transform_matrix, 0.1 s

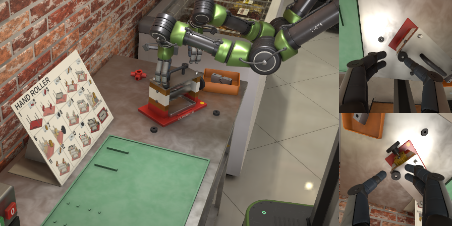R 579 -133 1038, 0 0 -100, -32 95 0, 39, tips 0 -29 145, 12 28 146, -12 28 147. L 667 67 1037, 0 0 -100, -14 -99 0, 38, tips 0 28 145, 12 -27 146, -12 -28 146. Base. Camera 533 1581 1859, 6 -84 -54, -99 -11 7
right matrix: -0.947 -0.322 0.003 0.579 -0.322 0.947 0.000 -0.133 -0.003 -0.001 -1.000 1.038; gripper: 0.039; thumb: 0.000 -0.029 0.145; index: 0.012 0.028 0.146; middle: -0.012 0.028 0.147
left matrix: 0.990 -0.138 0.000 0.667 -0.138 -0.990 -0.005 0.067 0.000 0.005 -1.000 1.037; gripper: 0.038; thumb: 0.000 0.028 0.145; index: 0.012 -0.027 0.146; middle: -0.012 -0.028 0.146
base: 0.000 0.000 0.000

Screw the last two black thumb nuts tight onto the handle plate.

right matrix: -0.859 -0.511 0.002 0.512 -0.511 0.859 0.000 -0.138 -0.002 -0.001 -1.000 1.035; index: 0.012 0.028 0.147
left matrix: 0.983 0.183 0.001 0.678 0.183 -0.983 -0.005 0.111 0.000 0.005 -1.000 1.021; gripper: 0.039; index: 0.012 -0.028 0.146; middle: -0.012 -0.027 0.146
